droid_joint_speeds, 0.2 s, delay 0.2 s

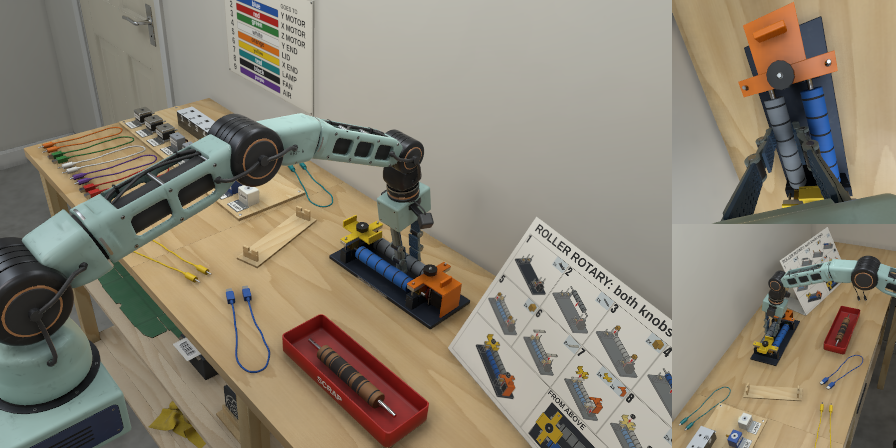R joints -2 71 -4 42 4 55 87, 769 11 52, 19 0 -98, -98 -3 -19, 29. Torso joints 436. Base. Camera -72 -739 888, 54 63 -56, 77 -64 2

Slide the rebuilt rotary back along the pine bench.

[0.00, 0.01, 0.00, -0.01, 0.00, 0.00, 0.00, 1.00, 0.000, 0.000, 0.000, 0.00]
